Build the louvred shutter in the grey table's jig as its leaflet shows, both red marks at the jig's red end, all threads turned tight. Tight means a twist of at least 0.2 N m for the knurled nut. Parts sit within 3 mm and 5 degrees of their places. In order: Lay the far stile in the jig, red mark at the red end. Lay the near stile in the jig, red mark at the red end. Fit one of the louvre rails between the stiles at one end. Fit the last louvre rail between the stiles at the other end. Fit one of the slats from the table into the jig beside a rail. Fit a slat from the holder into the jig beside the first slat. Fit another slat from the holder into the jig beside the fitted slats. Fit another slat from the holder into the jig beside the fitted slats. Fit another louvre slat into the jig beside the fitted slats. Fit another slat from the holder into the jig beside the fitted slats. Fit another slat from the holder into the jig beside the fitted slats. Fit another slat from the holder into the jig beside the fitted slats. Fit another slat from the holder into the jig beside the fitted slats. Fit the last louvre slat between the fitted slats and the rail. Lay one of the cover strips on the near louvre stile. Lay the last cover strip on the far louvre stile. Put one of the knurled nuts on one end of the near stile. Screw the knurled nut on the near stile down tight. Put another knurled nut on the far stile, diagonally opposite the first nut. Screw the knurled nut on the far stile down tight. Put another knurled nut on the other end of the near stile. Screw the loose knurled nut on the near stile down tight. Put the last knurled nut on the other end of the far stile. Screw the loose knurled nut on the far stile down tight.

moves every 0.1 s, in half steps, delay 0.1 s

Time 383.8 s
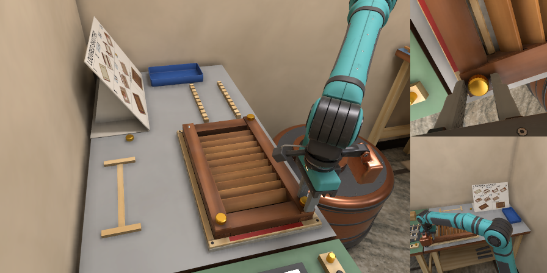C538 R564640363500600500479500598032

R501498502500398500468
R502498503500442500500
hold
hold
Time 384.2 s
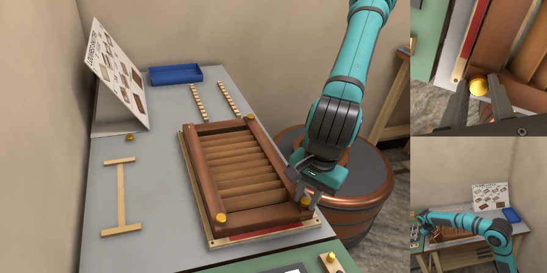C538 R564640363500600500424500565025

R502496503500524500500
R502496503500568500500
R502496503500606500500
R502496503500624500500
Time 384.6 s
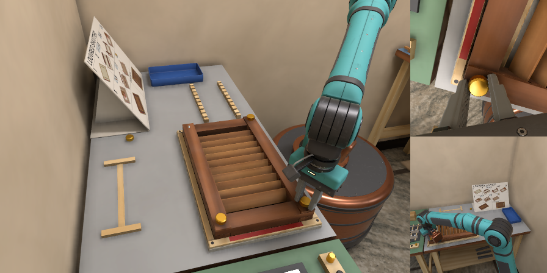C538 R564640363500600500434500575025

R502496503500626500500
R502496503500628500500
R502498503500628500500
R502496503500628500500
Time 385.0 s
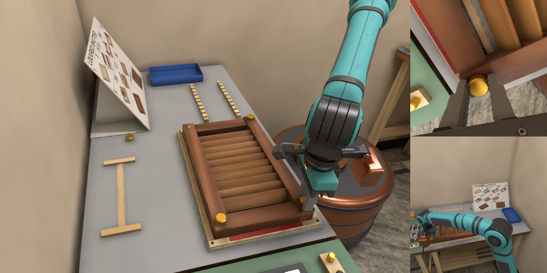C538 R564640363500600500508500600025

R502496503500626500500
R502496503500626500500
R501496502500626500500
R501496502500628500500
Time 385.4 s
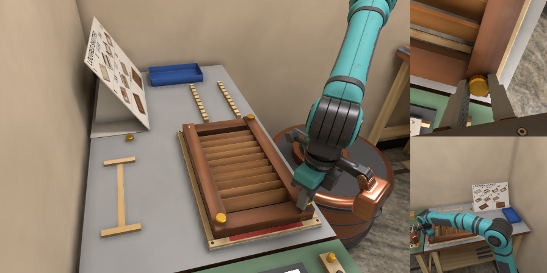C538 R564640363500600500578500562025

R501496502500628500500
R501498502500626500500
R501498502500624500500
R501498502500624500500
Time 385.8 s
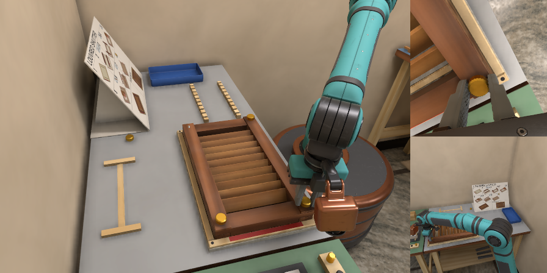C538 R564640363500600500599500484025

R501498502500624500500
R501498502500624500500
R501498502500624500500
R501498502498626501500
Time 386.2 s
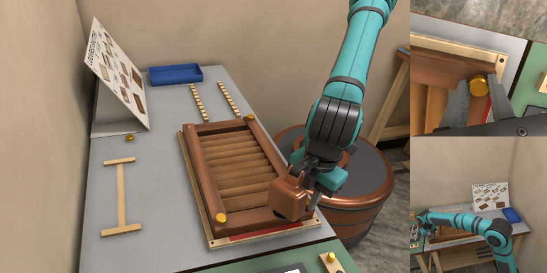C538 R564640363500600500556500417025

R501498502498626501500
R501498502500626500500
R501498502500624500500
R501498502500624500500
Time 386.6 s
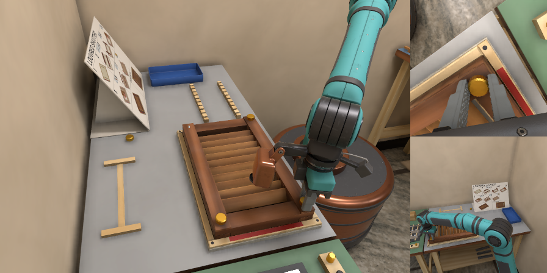C538 R564640363500600500478500403025

R501498502500624500500
R502498503500626500500
R502498503500626500500
R502498503500624500500
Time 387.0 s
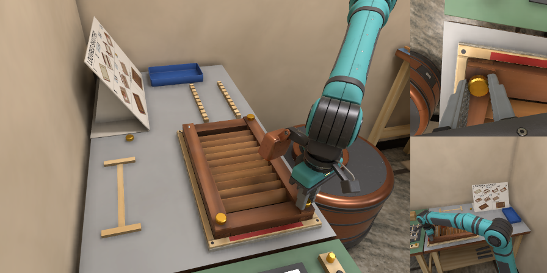C538 R564640363500600500414500449025

R502498503500620500500
R502498503500584500500
R502498503500540500500
hold
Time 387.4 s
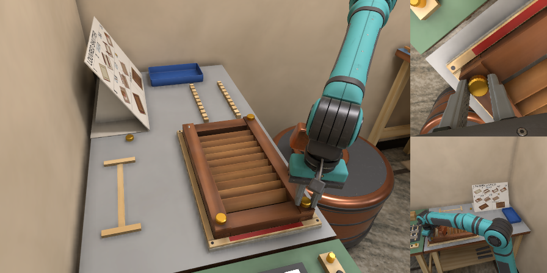C538 R564640363500600500402500521025

hold
hold
R502498503500500500510
R502498503500500500507
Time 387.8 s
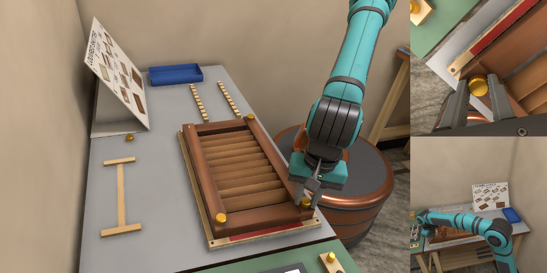C538 R564640363500600500403500525025

R501496502
hold
R501496502500480500500
R501498502500438500500
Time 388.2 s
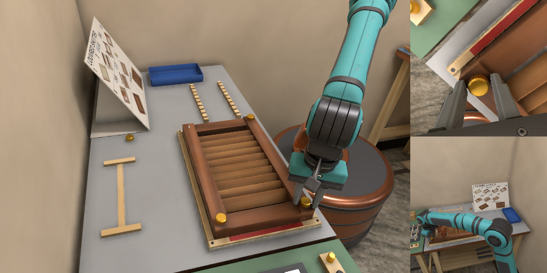C538 R564640363500600500403500524032

R501498502500402500500
R501496502500384500500
R502496503500380500500
R502496503500378500500
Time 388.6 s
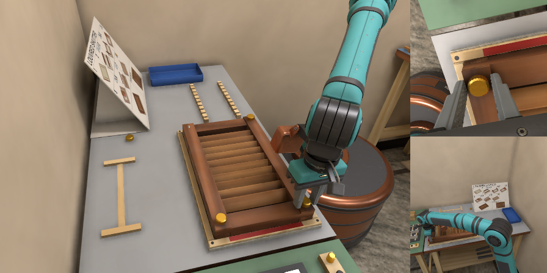C538 R564640363500600500407500464032

R501498502500378500500
R501498502498380501500
R501498502498380501500
R502496503498380501500
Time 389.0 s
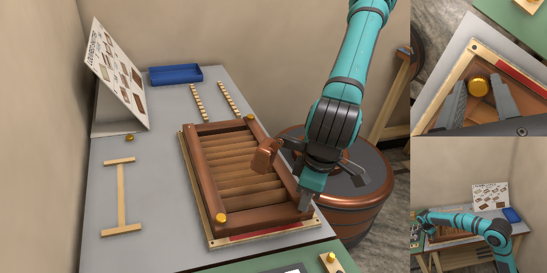C538 R564641363500600500461500408032

R501496502500380500500
R501496502500380500500
R501496502498380501500
R502496503498380501500
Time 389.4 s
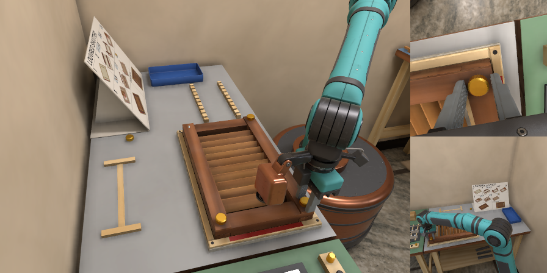C538 R564640363500600501538501407032

R502496503500380500500
R501498502500380500500
R501498502499400498468
R501498502499440498500
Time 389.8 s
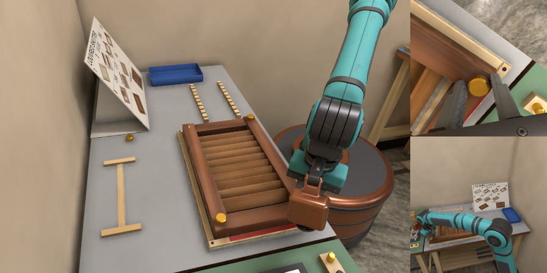C538 R564641363500600500592500461032

hold
hold
hold
hold
